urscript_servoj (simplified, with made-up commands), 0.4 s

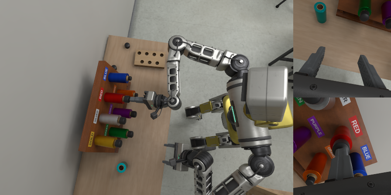R joints 86 33 -88 116 15 -98 13, 557 -138 287, 92 -26 -31, 23 -28 93, 0. L joints 64 37 -39 131 59 -111 54, 429 137 285, 57 -16 -81, -23 -97 3, 64. Torso joints 409. Base. Camera 511 85 1228, -2 -23 -97, -99 12 0
right: servoj([1.5002, 0.5761, -1.5319, 2.0192, 0.2598, -1.7163, 0.2309])
right: rq_move(255)
left: servoj([1.1178, 0.6404, -0.6769, 2.2781, 1.0380, -1.9423, 0.9500])
left: rq_move(106)
set_torso([0.409])
set_base([0.000, 0.000, 0.0000])

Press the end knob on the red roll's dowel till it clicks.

right: servoj([1.4808, 0.5811, -1.5373, 1.9226, 0.2429, -1.6160, 0.2136])
right: rq_move(254)
left: servoj([1.1182, 0.6348, -0.6854, 2.2603, 1.0302, -1.9354, 0.9406])
set_base([-0.001, 0.000, 0.0001])
